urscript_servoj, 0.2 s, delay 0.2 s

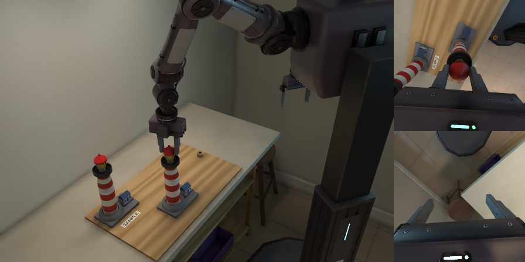R joints -6 4 -29 112 3 -105 25, 369 -70 213, 0 0 -100, 0 100 0, 110. L joints 29 129 -89 121 -29 7 -127, 126 538 273, 0 0 -100, -56 -83 0, 42. Torso joints 930. Base. Camera -857 731 1021, 79 -23 -56, -30 -95 -2
servoj([-0.1017, 0.0734, -0.4979, 1.9511, 0.0597, -1.8289, 0.4449]) # right
rq_move(0) # right
servoj([0.4998, 2.2433, -1.5578, 2.1137, -0.5129, 0.1146, -2.2217]) # left
rq_move(157) # left
set_torso([0.930])
set_base([0.000, 0.000, 0.0000])

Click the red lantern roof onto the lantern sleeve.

servoj([-0.1066, 0.0740, -0.4931, 1.9580, 0.0595, -1.8297, 0.4404]) # right
servoj([0.4975, 2.2735, -1.5453, 2.1387, -0.5212, 0.1231, -2.2169]) # left
rq_move(187) # left
set_base([0.000, 0.000, -0.0002])
